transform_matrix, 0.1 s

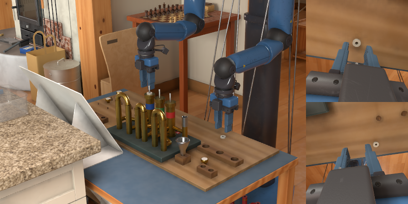R 420 -161 126, 0 0 -100, 1 -100 0, 35. L 390 223 55, 0 0 -100, 1 -100 0, 35. Base. Camera 1668 1336 829, -60 -71 -37, -75 66 -3
right matrix: 1.000 0.007 0.000 0.420 0.007 -1.000 0.001 -0.161 0.000 -0.001 -1.000 0.126; gripper: 0.035
left matrix: 1.000 0.009 0.003 0.390 0.009 -1.000 -0.001 0.223 0.003 0.002 -1.000 0.055; gripper: 0.035
base: 0.000 0.000 0.000

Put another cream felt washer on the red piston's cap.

right matrix: 1.000 0.001 0.000 0.391 0.001 -1.000 -0.001 -0.199 0.000 0.001 -1.000 0.087
left matrix: 1.000 0.009 0.003 0.390 0.009 -1.000 -0.001 0.223 0.003 0.001 -1.000 0.055
